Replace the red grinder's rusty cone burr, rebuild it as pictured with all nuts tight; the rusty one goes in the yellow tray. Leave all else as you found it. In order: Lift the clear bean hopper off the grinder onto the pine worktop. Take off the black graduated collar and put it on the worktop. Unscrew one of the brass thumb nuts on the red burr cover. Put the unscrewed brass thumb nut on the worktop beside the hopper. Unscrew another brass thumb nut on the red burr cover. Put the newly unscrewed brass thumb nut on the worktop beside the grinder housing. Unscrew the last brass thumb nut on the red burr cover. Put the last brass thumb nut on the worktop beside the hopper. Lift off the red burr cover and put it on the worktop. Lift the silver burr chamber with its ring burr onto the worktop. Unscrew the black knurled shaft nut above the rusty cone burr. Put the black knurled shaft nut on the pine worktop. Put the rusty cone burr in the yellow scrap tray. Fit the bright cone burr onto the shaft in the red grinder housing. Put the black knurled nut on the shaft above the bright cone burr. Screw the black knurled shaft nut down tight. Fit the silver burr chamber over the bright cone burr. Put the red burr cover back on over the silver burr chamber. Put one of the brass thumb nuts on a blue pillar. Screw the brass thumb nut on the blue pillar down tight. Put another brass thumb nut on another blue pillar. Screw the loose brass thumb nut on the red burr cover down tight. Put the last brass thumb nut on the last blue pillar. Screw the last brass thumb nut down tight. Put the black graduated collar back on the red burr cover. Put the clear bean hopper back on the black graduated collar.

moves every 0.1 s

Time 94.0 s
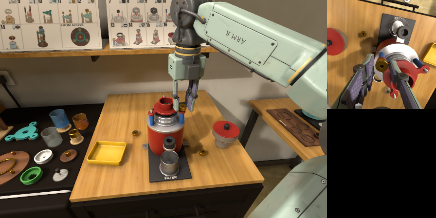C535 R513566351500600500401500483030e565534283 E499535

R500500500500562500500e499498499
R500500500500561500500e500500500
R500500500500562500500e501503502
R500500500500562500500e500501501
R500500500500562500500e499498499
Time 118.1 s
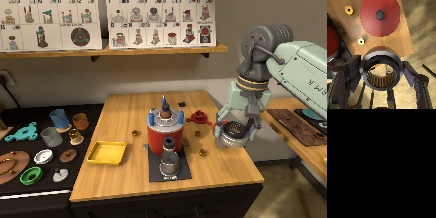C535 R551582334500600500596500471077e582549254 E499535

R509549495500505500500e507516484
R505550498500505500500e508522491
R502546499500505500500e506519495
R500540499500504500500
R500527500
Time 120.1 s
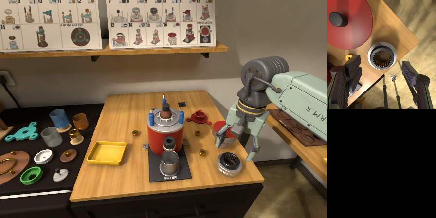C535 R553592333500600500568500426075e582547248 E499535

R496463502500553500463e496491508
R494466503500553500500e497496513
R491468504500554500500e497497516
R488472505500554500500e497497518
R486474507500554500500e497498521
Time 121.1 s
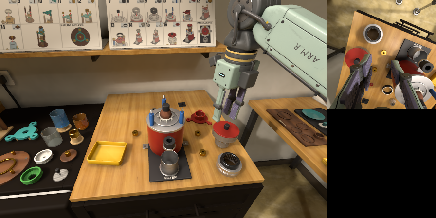C535 R540564339500600500406500465038e576541265 E499535

R472492513500555500500e489492523
R470494514500554500500e487490522
R469497514500555500500e486491522
R468499515500554500500e485488519
R467500515500554500500e484490521
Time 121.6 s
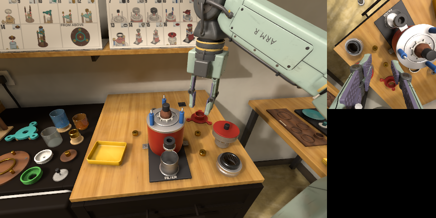C535 R524562346501600499420501560038e569536277 E499535

R466500515501554500500e483490520
R466500515501554500500e483492521
R467499515501553500500e483496523
R467500515500553501500e481494521
R474501512500543501500e485497518
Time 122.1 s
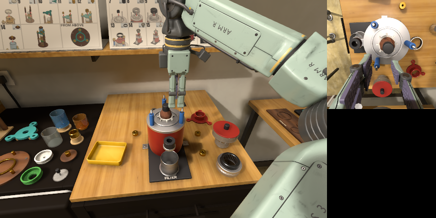C535 R506562354500600499504501600038e559532289 E499535

R481500509500532500500e488498514
R490500504501517500500e495500506
R497500501
hold
hold
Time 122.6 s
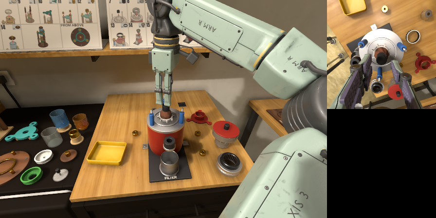C535 R501562357500600500534500594038e556531292 E499535

R500508500500499500494
R500516500
R500520500
R500517500
R500510500
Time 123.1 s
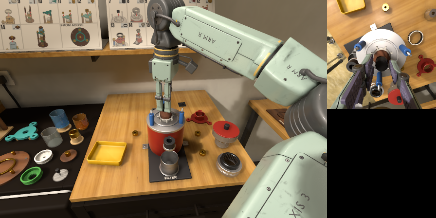C535 R501569357500600500533500594032e558534292 E499535

R500504500
hold
R500500500500500500482
hold
hold
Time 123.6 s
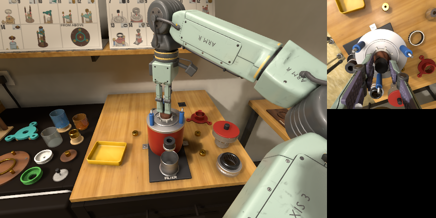C535 R501570357500600500533500594027e559534292 E499535

hold
hold
hold
hold
hold
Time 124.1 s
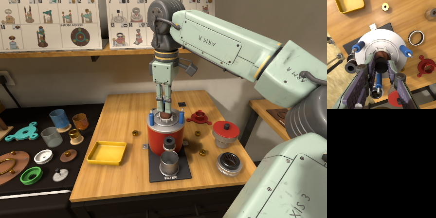C535 R501570357500600500533500594023e559534292 E499535

hold
hold
R500500500500475500500
R500499500500450500500
R500499500500439500500
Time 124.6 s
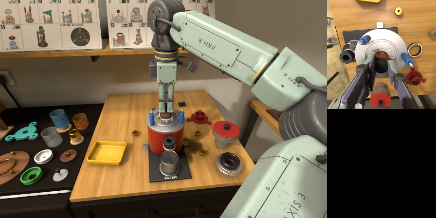C535 R501570357500600500498500600023e560538295 E499535

R500499500500439500500
R500499500499440500500e501513509
R500499500499439500500e500507505
R500499500500439500500e500502501
R501499500500439500500e500499499
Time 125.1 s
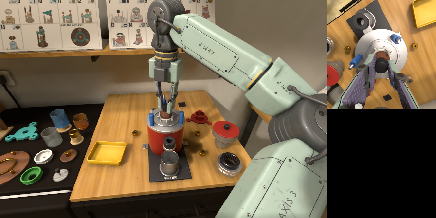C535 R501570357500600500409500542023e560544299 E499535

R501499500500439500500e500501501
R501499500500440500500e500499500
R501499500500440500500e500501501
R501499500500438500500e500500500
R501499500500438500500e500497498
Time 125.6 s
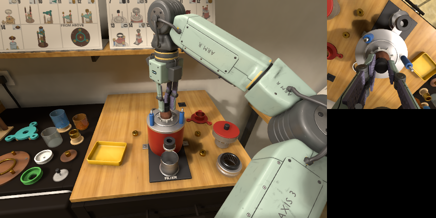C535 R501570357500600500431500428023e560545299 E499535

R501499500500438500500e500500499
R501499500500439500500e500499499
R501499501500439500500e500500500
R501499501500439500500e500500500
R500499501500439500500e500500500
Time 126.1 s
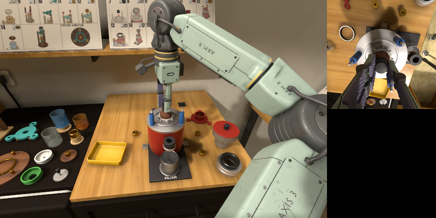C535 R501570357500600500534500406023e560545299 E499535

R500499501500438500500e500500500
R500499501500438500500e500498498
R500499501500439500500e500499499
R500499501500439500500e500501501
R500499501500439500500e500499500
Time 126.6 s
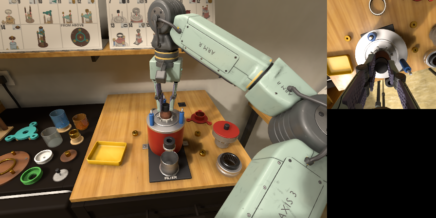C535 R501570357500600500600500490023e560545299 E499535

R500499501500442500500e500502501
R500499500500458500500
R500499500500475500500
R500499500500490500500
hold
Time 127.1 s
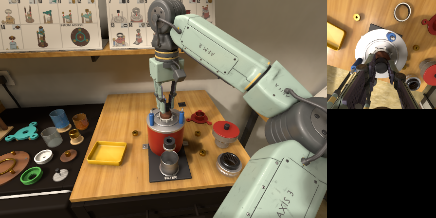C535 R501570357500600500591500542023e560547300 E499535

hold
R500499500500525500510
R500499500500550500507e499480487
R500499500500560500500
R500500500500562500500
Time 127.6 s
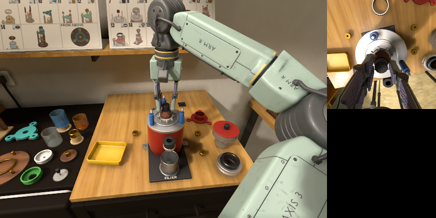C535 R501569357500600500597500475030e560540296 E499535

R500500500500561500500
R500500500500560500500e498489492
R500500500500560500500e501500500
R500500500500562500500e502504502
R500500500501561500500e501501500
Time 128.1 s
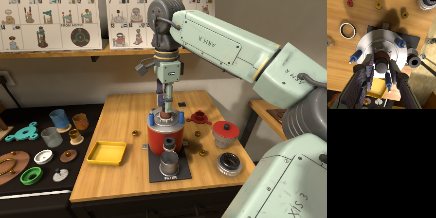C535 R501570357500600500521500402030e559536293 E499535

R500500500501561500500e500501500
R500500500500562500500e500502501
R500500501500562500500e500501501
R500500500500562500500e500499500
R500500500500561500500e500499499
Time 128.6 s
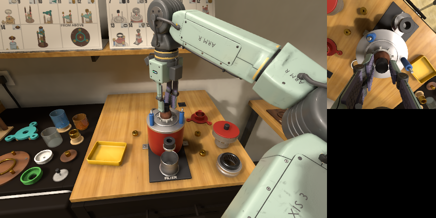C535 R501570357500600500421500439030e559536294 E499535

R500500500500561500500e500498498
R500500500500562500500e500499499
R500500500500561500500e501502501
R500500500500561500500e501502500
R500500500500561500500e500500500
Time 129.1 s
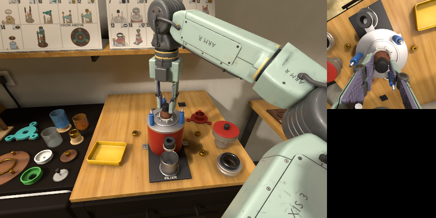C535 R501569357500600500411500545030e559536293 E499535

R500500500500561500500e500502501
R500500500500562500500e500502501
R500500500500562500500e500498499
R500500500500561500500e500498499
R500500500500559500484e499495497
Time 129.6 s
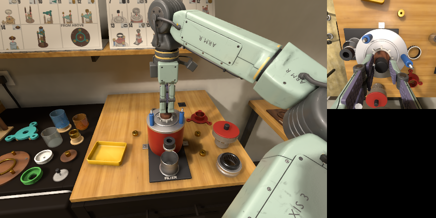C535 R501570357500600500502500600030e559535293 E499535

R500500500500543500500
R500500500500519500500
R500500500500485500500
R500500500500455500500
R500500500500441500500e504526518
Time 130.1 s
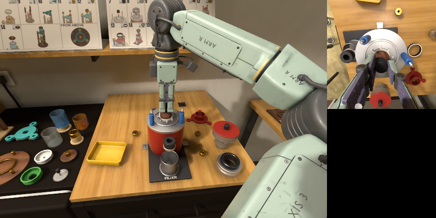C535 R501569357500600500488500599023e559536294 E499535

R500500500500440500500
R500500500500438500500e501518512
R500500500500438500500e500508506
R500500500500439500500e500501501
R500500500500438500500e500502502
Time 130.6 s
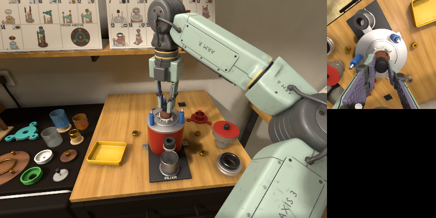C535 R501569357500600500405500532023e560544299 E499535

R501500500500438500500e500500500
R501500500500439500500e500501500
R501500500500439500500e500500500
R501500500500439500500e500496498
R501500500500439500500e500499499
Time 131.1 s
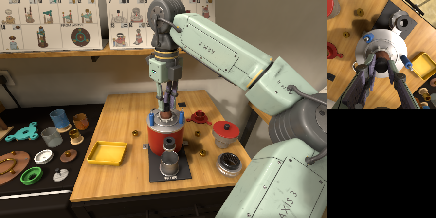C535 R501569357500600500431500428023e560544299 E499535

R501500500500439500500e500500500
R501500500500439500500e500501500
R501500500500438500500e501502501
R501500501500438500500e500500500
R501500501500440500500e500498499
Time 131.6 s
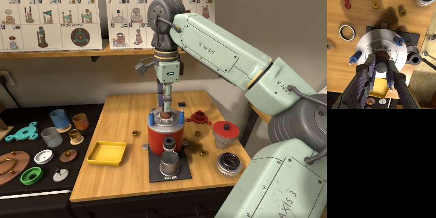C535 R501569357500600500534500406023e560544299 E499535

R501500501500440500500e500499499
R501500501500439500500e500499499
R500500501500439500500e500502501
R500500501500439500500e500500500
R500500501500438500500e500504502
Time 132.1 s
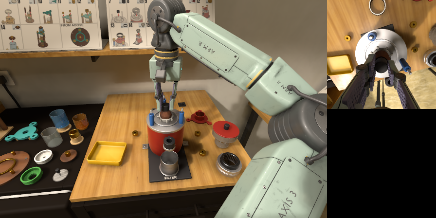C535 R501569357500600500600500490023e560544299 E499535

R500500501500442500500e500501500
R500500501500458500500e500499499
R500500501500476500500
R500500501500490500500
hold
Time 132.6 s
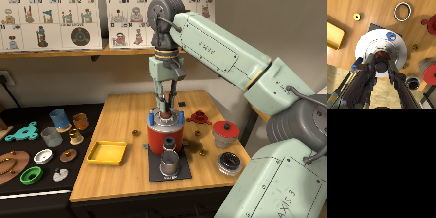C535 R501569357500600500591500542023e560545300 E499535

hold
R500500500500525500510
R500500500500550500507
R500500500501561500500e498475483
R499500500501562500500
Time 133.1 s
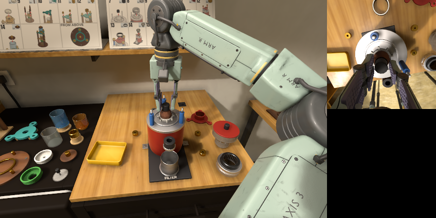C535 R501569357500600500597500476030e560539296 E499535

R500500500500562500500e498486490
R500500500500561501500e500498499
R500500501500562501500e501500499
R500500500500561500500e500500500
R500500500500561500500e501503502
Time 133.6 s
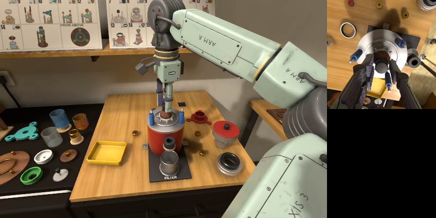C535 R501569357500600500521500402030e559535293 E499535

R500500500500562500500e501502501
R500500500500562500500e500500499
R500500500500561500500e500501501
R500500500500562500500e500498499
R500500500500561500500e499497499
